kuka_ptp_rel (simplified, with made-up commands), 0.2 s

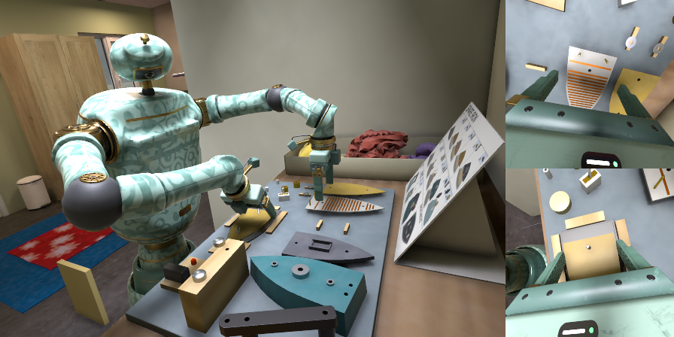R joints 94 36 -97 117 -111 55 -25, 437 -3 841, 0 58 -82, 100 0 0, 94. L joints 108 19 -101 71 129 -100 82, 606 115 881, -1 1 -100, -1 100 1, 110. Torso joints 225. Base. Camera 824 -659 1226, -48 82 -31, 88 46 -13

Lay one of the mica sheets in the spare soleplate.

R: PTP_REL {A1 -0.01, A2 -0.03, A3 0.00, A4 -0.06, A5 0.03, A6 0.00, A7 -0.04}
R: GRIP(89.8)
L: PTP_REL {A1 -0.33, A2 0.06, A3 -0.01, A4 -0.08, A5 -0.36, A6 0.26, A7 -0.22}
